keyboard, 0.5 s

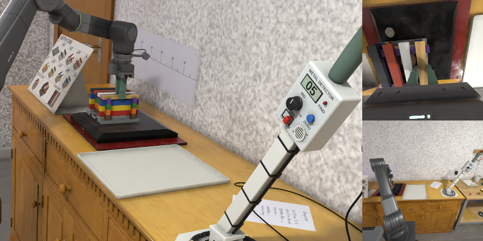R -178 416 1723, 0 100 0, 50 0 -86, 21. Base. Camera 559, 3 27 96, 99 -10 0

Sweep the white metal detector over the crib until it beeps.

> z15
